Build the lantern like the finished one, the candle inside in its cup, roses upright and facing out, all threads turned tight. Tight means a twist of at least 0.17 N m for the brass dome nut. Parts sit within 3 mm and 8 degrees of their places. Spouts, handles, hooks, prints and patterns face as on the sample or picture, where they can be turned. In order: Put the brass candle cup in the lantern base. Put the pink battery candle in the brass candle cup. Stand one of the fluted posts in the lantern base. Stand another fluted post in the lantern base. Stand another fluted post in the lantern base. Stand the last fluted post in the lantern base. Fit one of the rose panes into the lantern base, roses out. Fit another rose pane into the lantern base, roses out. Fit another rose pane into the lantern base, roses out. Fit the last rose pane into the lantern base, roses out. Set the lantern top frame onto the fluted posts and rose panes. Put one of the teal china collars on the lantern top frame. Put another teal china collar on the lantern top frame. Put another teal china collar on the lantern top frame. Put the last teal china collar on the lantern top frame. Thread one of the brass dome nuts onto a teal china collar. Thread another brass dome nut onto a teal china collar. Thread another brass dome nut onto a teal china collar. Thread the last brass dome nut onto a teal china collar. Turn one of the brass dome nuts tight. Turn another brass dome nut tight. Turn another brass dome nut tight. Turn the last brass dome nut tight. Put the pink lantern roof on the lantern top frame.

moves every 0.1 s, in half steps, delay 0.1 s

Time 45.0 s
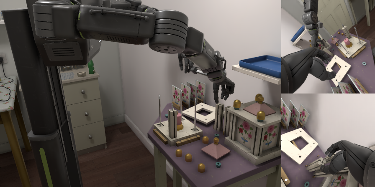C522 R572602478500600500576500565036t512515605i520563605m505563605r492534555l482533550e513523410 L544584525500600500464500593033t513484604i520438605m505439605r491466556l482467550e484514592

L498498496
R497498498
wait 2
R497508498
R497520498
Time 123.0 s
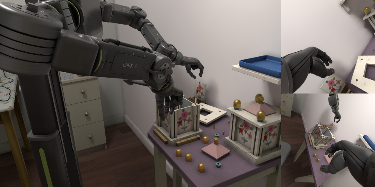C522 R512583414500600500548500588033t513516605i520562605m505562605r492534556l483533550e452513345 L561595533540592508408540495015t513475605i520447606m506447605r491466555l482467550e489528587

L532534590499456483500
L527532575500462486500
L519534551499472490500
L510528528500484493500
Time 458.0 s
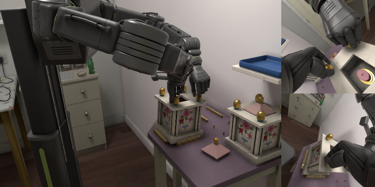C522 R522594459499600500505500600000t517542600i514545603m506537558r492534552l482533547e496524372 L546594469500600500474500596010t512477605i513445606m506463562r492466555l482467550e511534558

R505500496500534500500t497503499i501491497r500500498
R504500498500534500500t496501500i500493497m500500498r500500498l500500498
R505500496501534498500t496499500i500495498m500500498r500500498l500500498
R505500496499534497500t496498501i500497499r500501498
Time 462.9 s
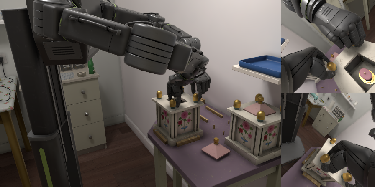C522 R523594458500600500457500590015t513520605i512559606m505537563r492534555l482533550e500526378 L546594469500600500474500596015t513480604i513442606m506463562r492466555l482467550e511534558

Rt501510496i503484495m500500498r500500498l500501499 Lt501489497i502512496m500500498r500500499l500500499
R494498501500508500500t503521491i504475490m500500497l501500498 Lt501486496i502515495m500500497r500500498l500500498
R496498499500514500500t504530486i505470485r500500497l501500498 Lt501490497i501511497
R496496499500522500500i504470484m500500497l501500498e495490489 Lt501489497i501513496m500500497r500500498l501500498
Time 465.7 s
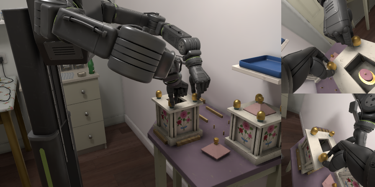C522 R523594457500600500548500587002t514529603i513549604m505538552r491536547l482535543e492527369 L546594469500600500474500596010t513477604i513447605m506462553r491464547l481465543e511534558

R487498508499532502500t509523488i504480490 Lt501489497i501507498
R486498510500534500500t510521489i504482491 Lt501487497i501508498
R486498510500534500500t502519492i504480490
R488498511502534501500t502518492
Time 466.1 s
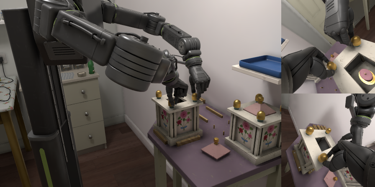C522 R523594457500600499563501578000t513530603i514548604m505538552r491536547l482535543e491531369 L546594469500600500474500596010t513477604i513447605m506462553r491464547l481465543e511534558

R489498510502532501500t504517493i504481491 Lt501488497
R490498508500532500500e506518513 Lt501490497i501507498
R488498507500532500500t508516493 Lt501492498i501506499
R490498508500532500500 Lt501493498i501505499
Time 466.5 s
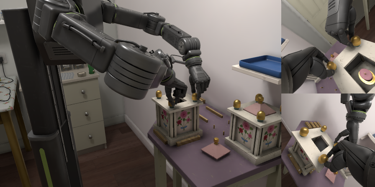C522 R523594458500600500577500564000t508531602i514548604m505538552r491536547l482535543e490535370 L546594469500600500473500596010t513477604i513447605m506462553r491464547l481465543e511534558

R490498508499534502500t506515494i503482491 Li501504499m499500501l501500501
R490496508499534502500 Lt501494499r500501501
R488496507500532500500 Li501503499m500500502
R487498508500522500500 Lt501491498i501504499l500500501
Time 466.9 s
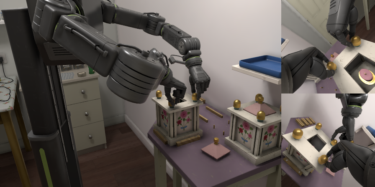C522 R523594457500600500588500548000t507531601i516548604m505538552r491536547l482535543e491538372 L546594469500600500473500596010t513478604i513447605m505462553r492464547l482465543e511534558

Lt501489498i500505499
Rt508514494i500481490 Lt501487497i500507498m500500499
Li501507498r500499499l500500499
Lt501490497i501506498
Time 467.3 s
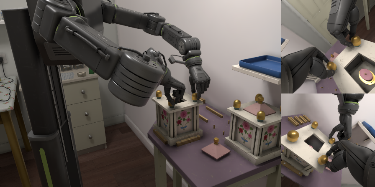C522 R523594458500600500592500539000t506533601i517548604m505538552r491536547l482535543e491540374 L546594469500600500473500596010t513477604i513447605m506462554r492465548l482465544e511534558

Lt502492498i501504499
R491494506 Lt500496499i500502499
R491486506 Lt500499500i500501500r500501501l500500501
R489478505 Lt500501500i500499500
R489470505t509514495i503479490 Lt500501500i500498500
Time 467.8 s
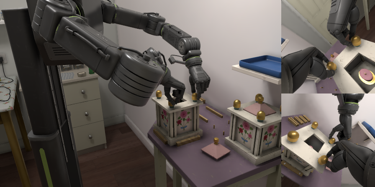C522 R523594458500600500592500539000t505535600i515547604m505538552r491536547l482535543e491540374 L546594469500600500473500596011t512478604i513447605m506462554r492464548l481465543e511534558

R491468503t506507498 Lt500502500i500497500
R493470503i502487494 Lt500506500i500493500m500501502r500500502l501501502
R496480499t505504499i502490495m500500501r500500501 Lt500505500i500493500m500501506r500500503
R498488499t504493503i499503500m500499504r501498502l501499503 Li500494500m500501506r500500503
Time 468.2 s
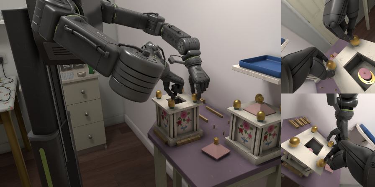C522 R522589459500600500592500539000t509541598i515540602m505538552r491536547l482535543e492538374 L546594469500600500473500596016t512481604i512441605m506463554r492465549l481466544e511534558

R498494499t504480505i498518503m500499508r500499505l501498506 Li500497500m500500505r500500503l501502503
Rt503476505i497524504m500499505r500499507l500499504 Lm500500503
Rt504480504 Li500501500m500500502
Rt501490501m500500502r500500504l500500501 Lm500500502r500500502l500500501
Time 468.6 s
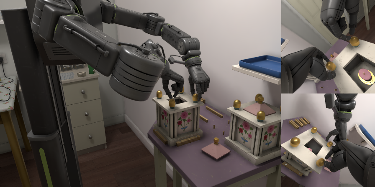C522 R522588458500600500592500539007t511526603i513553604m505537559r492534552l482533547e492538374 L546594469500600500474500596021t512484604i513437605m506464561r492465553l483468548e511534558

Rt501496501l500500501
Rm500500503r500500501l500500501
Rl500500501 Lr500501501l500500501
hold
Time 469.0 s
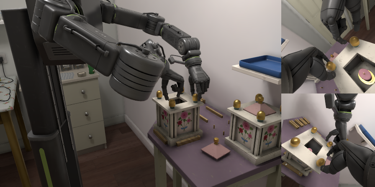C522 R522588458500600500592500539021t512515605i512562605m505536562r492534556l482533549e492537374 L546594469500600500474500596021t512484604i513437605m506464562r492465555l482468549e511534558

Ll500499501
Rl501500501
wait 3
R494506501
R493512503
R493522503
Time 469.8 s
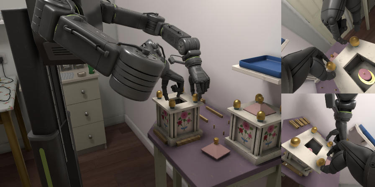C522 R522588458500600500592500539021t512515605i512562605m505536562r492534556l482533550e492538374 L546594469500600500474500596021t512484604i513437605m506464562r492466555l482467550e511534558

R494528501e498508503
R496528499
R498524499
R497516501
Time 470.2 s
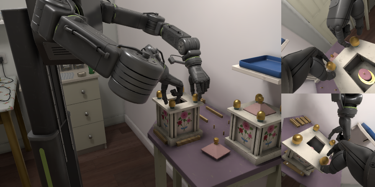C522 R521593459500600500592500539021t512515605i512562605m505536562r492534556l482533550e492539374 L546594469500600500474500596021t512484604i513437605m506464562r492466555l482467550e511534558

hold
hold
hold
hold
R498500499500494500500t501504499i501498500 L496500499t500498500i500501500
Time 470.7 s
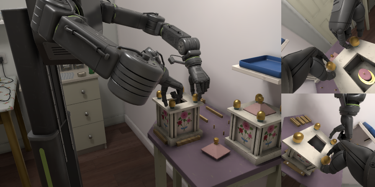C522 R521594459500600500592500539021t512515605i512562605m505536562r492534556l482533550e491540374 L546594469500600500474500596021t512484604i513437605m506464562r492466555l482467550e511534558

R498500499499484497500t501509498i501494499m500500499r500500498l500500499 L492500497t501491499i501508499m500500499r500500499l500500499
R498500499499472497500t500503499i500499500m500500501r500499500l500499500 Lt500497500i500502500m499500500r500501500l501500500
R498498499500458500500t500498501 Lt501491499i501508499m500500498r500500499l500500499
R498498499500432500500t500496501m500500501r500500501l500500501 Lt500504501i500497501m500500501r500500501l500500501
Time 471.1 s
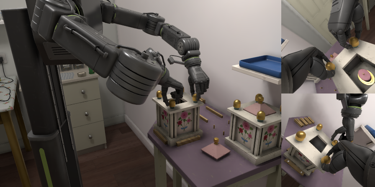C522 R521594459500600500587500549015t513521604i513559605m505536562r492533555l482533549e491539373 L545594469500600500474500596014t513479604i513441605m505464562r492466555l482467550e511534558

R497500501500406500500e510428478 Lm500500501
R497498501502388501500 Lt500506500i499495500
R499498502502382501500 Lt500502500i500498500
R503494499503386499500e545406527
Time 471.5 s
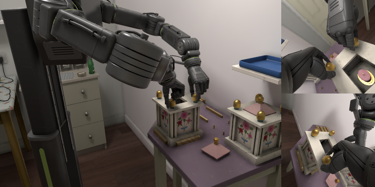C522 R520595459499600499550502587019t513518605i513561605m505536563r492534556l482533550e492529370 L545594469500600500474500596019t513483605i513439605m505464563r492466556l482467550e511534558

R507494500503392499500
R507492500503392499500
R501494503504386501500
R497494505506406502500
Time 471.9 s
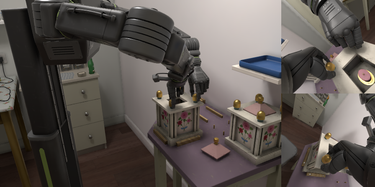C522 R522595458500600498497502600019t513517605i513561605m505536563r492534556l482533550e498519374 L545594469500600500474500596019t513483605i513438605m505464563r492466556l482467550e511534558

R494494506
hold
R496498502500492500500
hold
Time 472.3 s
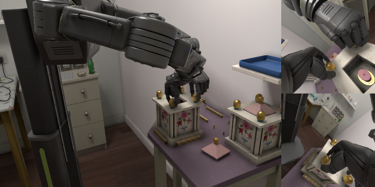C522 R521594459500600501458499591019t513517605i513561605m505536563r492534556l482533550e501523378 L545594469500600500474500596019t513483605i513438605m505464563r492466556l482467550e511534558

hold
hold
R498500499t500505500i500497500 L498498499t500495500i500504500
R497500498498502499500t500510500i500492500 L498498499501502498500t500494500
Rt500507500 Lt500494500i500505500
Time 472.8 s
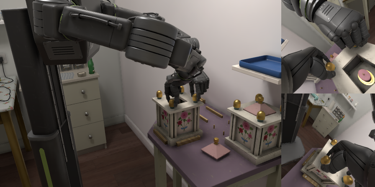C522 R521594459500600500457500590016t513520605i513559605m505536563r492534556l482533550e501523379 L545594469500600500474500596016t513481605i513440605m505464563r492466556l482467550e511534558

R498498499500504500500t500508498i501493498m500500499r500500499l500500499 Lt500499500
R497498501500508500500t502519493i503482494m500500497r500500497l500500498 L498498499500500500500t500492498i500507498m500500499r500500499l500500499
R497498501500514500500t503529487i505472487l501500498e497492493 Lt501483495i501516495m500500497r500500497l500500498
R497498501500522500500t503529487m500500497l501500498 Lt502478492i503520492l501500498
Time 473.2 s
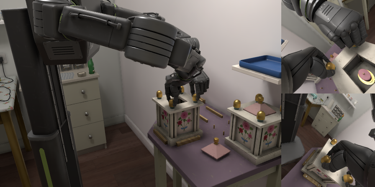C522 R521594459500600500460500592009t513524604i513555605m506536561r492534554l482533549e501523378 L545594469500600500474500597011t513477605i513444605m505464562r492466555l482467550e511534557

R497498501500528500500t503530486i505471486m500500497r500500498l501501498 Lt502478492i503519493m500500497l501500498
R497498501501532498500r500500498 L497498501t503477492i503519493m500500497r500500498l501500498
R496498499501534498500m500500497r500500498l500500498 Lt503478492r500500498
R497498501500534500500t505530486r500500498l500500498e495484489 Lt503479493i502518494m500500497r500500498l500500498
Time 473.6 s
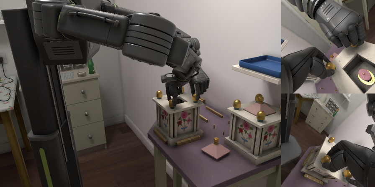C522 R521594458500600500475500597008t511525604i514555605m506536557r492534552l482534547e500521376 L545594469500600500474500597009t512476604i513445605m505464558r492466552l483467547e511534557

R497498501500534500500 Lt503481494i502516495r500500498l500500498
R499498502500532500500t508529486m500500498r500500498l500500498 Lt503483494i502515495m500500497r500500498
R499498502500532500500 Lt503485495i502513496r500500498l500500498
R499496502500532500500e501478498 Lt503487496i502511497m500500498r500499498
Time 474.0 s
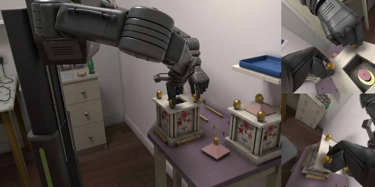C522 R521595458500600500494500600007t508526604i514554605m506537555r492534549l482534544e499519374 L545594469500600500474500597009t512476604i513445605m505464555r492466550l482467545e511534558

R499496502500532500500t511530486i504473487m500501498r500501499l500501499 Lt503488497i502510497m500499498l500499499
R500496500500526500500 Ll500499499
R498498499500520500500 Lt502487496r499499499
R498496499501516498500t514530486r500501499l500501499
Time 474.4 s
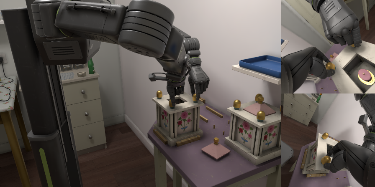C522 R521595459500600500510500599008t507525604i513554604m506537553r492534548l482534543e499516374 L545594469500600500474500597010t513477604i513445605m505463553r492465548l482466544e511534557

R498496499501514498500 Lt502485495i501512496l500499499
R498498499498512499500e500498500 Lt502483495i502515495r500499499
R497498501500498500500
Rt516531486i505474488r499501499 Lt503483495
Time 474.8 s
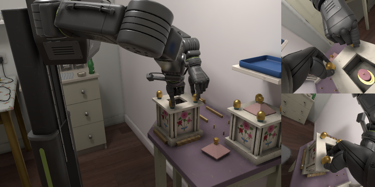C522 R521595459500600500517500599008t507526603i513554604m506537553r492535547l482535542e498515373 L545594469500600500474500597010t512476604i513445605m505463553r491464547l482465543e511534557

hold
hold
hold
Rt512521492i503482493 L497498501500494500500t502489497i501510497
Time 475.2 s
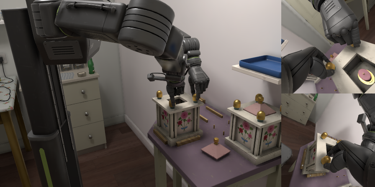C522 R521595459500600501514499599008t507525604i513554604m506537553r491536547l482535542e499515374 L545594469500600500474500597010t512476604i513445605m505463553r492464547l482465543e511534557

R496496499498502499500t503505499i501496499 L498498499500486500500t500497500i500502500
Rt500499500i500501500 L496498499500474500500t500501500i500499500
Rt500499500i499501500 L497498501500460500500t500501500i500499500
R498498499t501498500i499501500 L497500501500438500500t500501500i500498500
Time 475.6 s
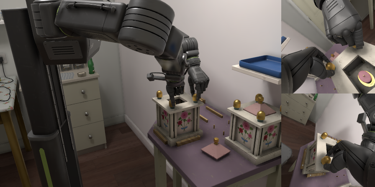C522 R521594459500600500514500599011t506523604i514556605m506537553r491536547l481535542e499514374 L545594469500600500465500594013t512478605i513443605m505463553r492464547l482465543e510534558

Rt501498500i500502500 L498500499500416500500t501502500i500498500
Rt502492500i500506500m500499502r500500501l500500501 L498498499501402498500t500503500i500497500
Rt504494500i500507500m500500505r500498505l501498504 L500496500499400497500
Ri500505500m500500505r500499504l500499503 L498496499498426496500t500502500i500499500m500501504r500500501l500501501
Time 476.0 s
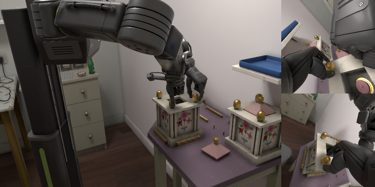C522 R521594458500600500515500599018t508519604i513560605m506537554r491536547l481535543e499514374 L545595469499600501427498568016t512481605i513440605m505463553r492464547l482465543e509540557

Rt503500500i499500500m500500505r501498504l501498504 L498496499498458496500t501502500m500500505r500502505l500502505
Ri500498500m500500505r500499504l500500503 Li500499500m500500505r500501504l500501503
Rt502501501r500500504 Lm500500505l500501502
Rl500500501 Lm500500504r500502503l501501502
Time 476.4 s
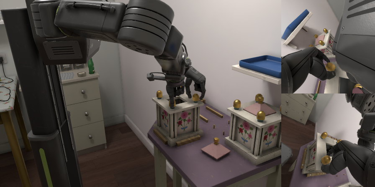C522 R521594458500600500515500599020t511517604i513562605m506537560r492533553l482533548e499514374 L545594468501600500412500548019t513482605i513439605m505463558r492465551l481467546e508544554

Rm500500501l500500501 Lm500500504r500502503l501501503
Rr500500501 Lm500500502
hold
R494498501 Lr500499501l500500501
Rl501500501
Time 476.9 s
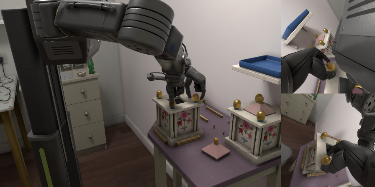C522 R521594458500600500515500599019t513517605i513561605m506537562r492534555l482534549e499514374 L545594468501600500412500548019t513483605i513439605m505463562r492467554l482468549e508545554

Lr500499501
hold
Rl500499500 Lr500500501
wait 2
R499500502t500506500i500496501 L499500502t500494500i500505500
R499500502499498502500 L499500502501500503500t500489500i500510500
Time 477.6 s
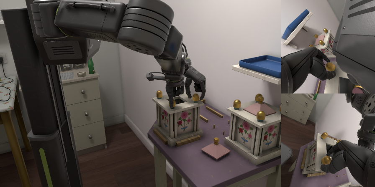C522 R521594458500600500515500599019t513517605i513561605m506537562r492534556l482533550e498514374 L545594468501600500412500548019t513483605i513439605m505463562r492467555l482468550e508545554

Ri500496500 L499500502501502503500t500491500
R499498502t500504499i500495499 Lt501493498i501507498r500500499l500499500
Rt501511497i501489497m500500499r500500498l500500499 L499500502500508500500t502481493i503517493m500500498r500500498l500499498
Rt501513496i502488496m500500497l501500498 L499500502498514499500t503471487i504527487m500500497r500500497l501500498
